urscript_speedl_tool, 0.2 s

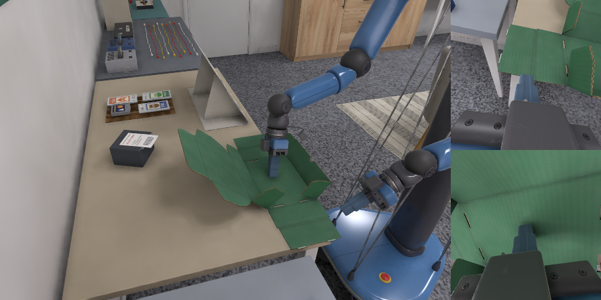R 146 675 803, -7 93 -35, -23 33 92, 0. L 324 648 612, -81 56 -19, -25 -3 97, 0. Base. Camera 1492, -1 58 81, 100 1 0

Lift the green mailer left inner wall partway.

speedl(in_tool([0.000, 0.000, 0.000, 0.00, 0.00, 0.00]), a=5) # right
rq_move(255) # right
speedl(in_tool([-0.111, -0.047, 0.081, 0.08, 0.18, 0.04]), a=5) # left
rq_move(254) # left
set_base([0.000, 0.000, 0.00])
